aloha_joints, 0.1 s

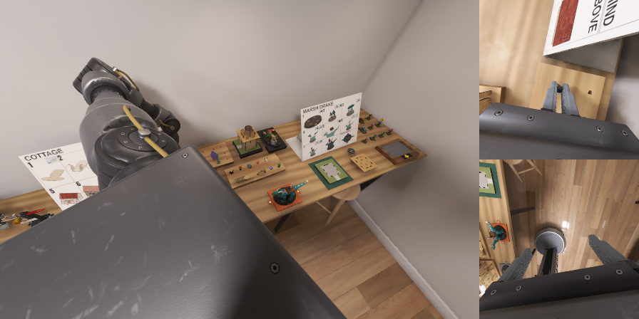R joints 131 33 -122 104 -75 30 156, 513 -280 449, 0 0 -100, 0 -100 0, 110. L joints 61 90 -121 95 -52 -10 77, 100 668 65, -36 12 -93, 32 95 0, 10. Torso joints 923. Base. Head 50 53. Camera 98 58 761, 39 47 -80, 77 -64 0
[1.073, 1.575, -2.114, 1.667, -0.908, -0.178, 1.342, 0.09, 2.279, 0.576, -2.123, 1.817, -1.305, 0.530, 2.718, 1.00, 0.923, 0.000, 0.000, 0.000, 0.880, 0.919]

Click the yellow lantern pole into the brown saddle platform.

[1.090, 1.602, -2.089, 1.691, -0.951, -0.187, 1.337, 0.00, 2.279, 0.577, -2.123, 1.818, -1.304, 0.530, 2.719, 1.00, 0.923, 0.000, 0.000, 0.000, 0.880, 0.919]
